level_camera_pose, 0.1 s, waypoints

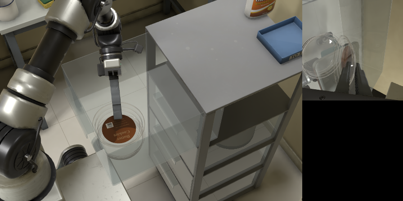R -108 1113 739, 10 60 -80, 7 -80 -59, 12. Camera 1269, -1 81 58, 100 1 0
R473778435510560420507420441012

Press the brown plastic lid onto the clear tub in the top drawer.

R473782435510560421507420440002
